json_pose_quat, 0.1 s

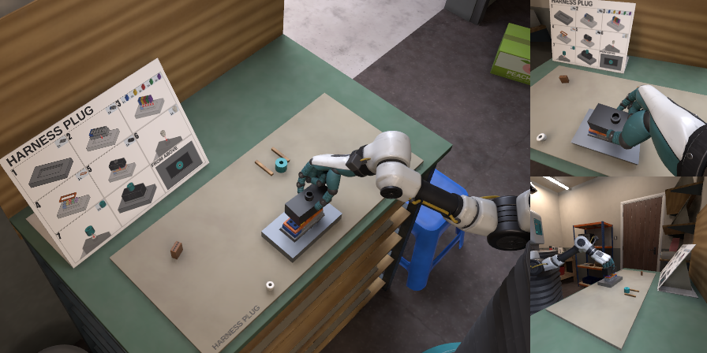R 570 -256 117, 36 40 -84, 74 -67 0, 26, tips 15 18 124, 14 73 125, 6 45 63, -10 42 56, -22 42 51. Base. Camera 607 535 1247, 5 -59 -80, -100 -9 1
{"arm": {"position": [0.570, -0.256, 0.117], "rotation": [0.114, -0.878, -0.388, -0.258], "gripper": 0.026, "thumb": [0.015, 0.018, 0.124], "index": [0.014, 0.073, 0.125], "middle": [0.006, 0.045, 0.063], "ring": [-0.010, 0.042, 0.056], "little": [-0.022, 0.042, 0.051]}, "base": [0.000, 0.000, 0.000]}

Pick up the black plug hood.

{"arm": {"position": [0.578, -0.246, 0.112], "rotation": [0.119, -0.870, -0.404, -0.255], "gripper": 0.011, "thumb": [0.018, 0.050, 0.115], "index": [0.020, 0.042, 0.115], "ring": [-0.010, 0.042, 0.057]}}
